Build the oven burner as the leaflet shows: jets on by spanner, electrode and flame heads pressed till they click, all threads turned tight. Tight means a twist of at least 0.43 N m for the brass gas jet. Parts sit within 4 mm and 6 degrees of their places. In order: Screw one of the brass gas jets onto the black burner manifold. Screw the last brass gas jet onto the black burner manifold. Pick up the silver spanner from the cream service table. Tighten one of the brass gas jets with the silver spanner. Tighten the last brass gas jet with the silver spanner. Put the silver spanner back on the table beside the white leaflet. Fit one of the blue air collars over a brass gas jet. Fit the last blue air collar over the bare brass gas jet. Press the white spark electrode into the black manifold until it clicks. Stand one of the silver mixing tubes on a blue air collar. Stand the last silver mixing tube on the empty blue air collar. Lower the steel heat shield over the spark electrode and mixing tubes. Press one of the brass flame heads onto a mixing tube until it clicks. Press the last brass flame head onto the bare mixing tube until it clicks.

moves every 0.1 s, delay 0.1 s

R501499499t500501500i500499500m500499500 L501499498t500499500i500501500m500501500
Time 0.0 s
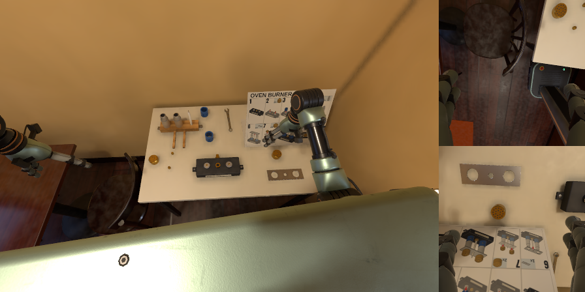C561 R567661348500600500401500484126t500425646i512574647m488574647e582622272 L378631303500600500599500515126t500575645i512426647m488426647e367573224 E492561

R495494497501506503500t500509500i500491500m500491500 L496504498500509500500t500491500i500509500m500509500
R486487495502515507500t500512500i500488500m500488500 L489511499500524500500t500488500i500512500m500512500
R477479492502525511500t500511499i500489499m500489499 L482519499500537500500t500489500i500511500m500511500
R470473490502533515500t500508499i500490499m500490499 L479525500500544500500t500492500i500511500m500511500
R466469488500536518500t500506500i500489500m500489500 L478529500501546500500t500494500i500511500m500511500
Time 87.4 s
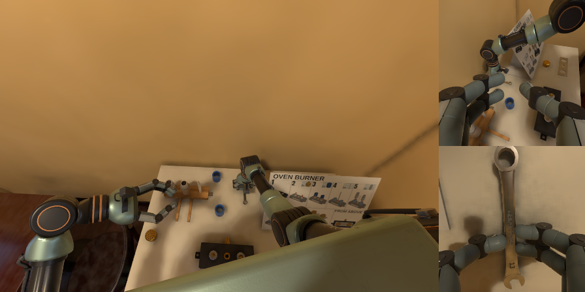C553 R532718349500600500400500499008t500486629i512511630m488511630e551625279 L468620296583547532530511405017t500518645i512483646m488483646e418624205 E487553

R500468499
R500456499t500505498i500496499m500495498
R499448498t500506497i500496498
R489456492500501500500i500495498m500494497
R479468487500504500500t500507496
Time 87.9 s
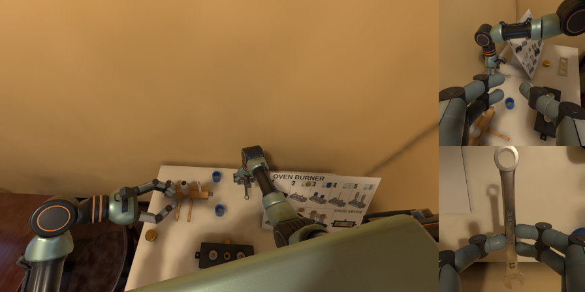C553 R532698348500600501400500499007t500486629i512511631m488511631e552628272 L468620296583547532530511405017t500518645i512483646m488483646e418624205 E487553

R474483489500512502500
R477493496500519503500t500508496i500494497m500493496
R486499500500516503500
Rt500509495i500493496m500492495
hold
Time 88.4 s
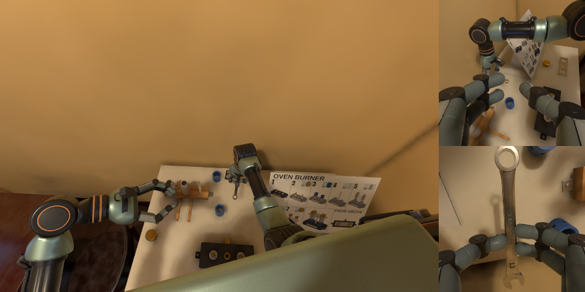C553 R522693345497600501402496520007t500486630i512511631m488511631e545628268 L468620296583547532530511405017t500518645i512483646m488483646e418624205 E487553

hold
Rt500510494i500491495m500490494 B499500500
B492502503
B480505507
Rt500512493i500490495m500489494 B465509512
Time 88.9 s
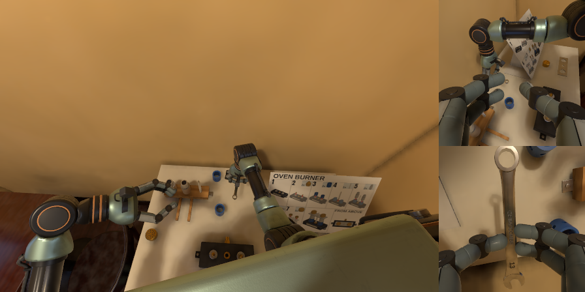C553 R522693344496600501402496520007t500486630i512511631m488511631e545628267 L468620296583547532530511405017t500518645i512483646m488483646e418624204 E487553

B452512515
B443514518
Rt500513491i500489493m500488492 B438514520
B439514520
B445513518
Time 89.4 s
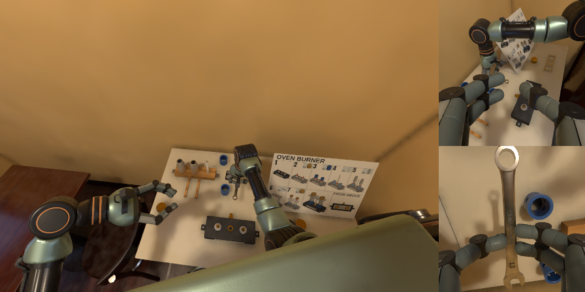C552 R522692345496600501402496520007t500486630i512511631m488511631e546628271 L468620296583546532530512405017t500518645i512483646m488483646e418624209 E487553

Rt500514490i500488492m500487491 B455511515
B467508511
B481504506
Rt500515490i500487492m500486491 B492504503
R501501503499500500500 B493510504
